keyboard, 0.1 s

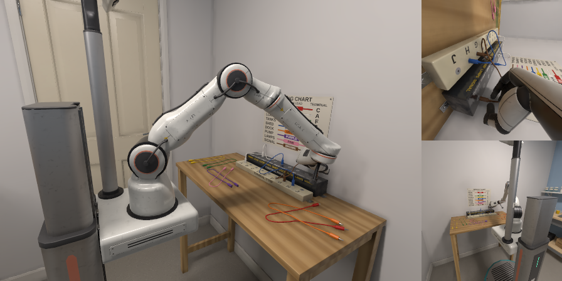R 520 362 910, 73 55 41, -48 -1 88, 3, tips 25 49 155, 25 85 157, 9 61 105, -14 57 93, -31 56 85. Base. Camera 472, 0 24 97, 100 -1 0

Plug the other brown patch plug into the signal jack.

> x2 thumb 0 2 0 index 2 -3 0
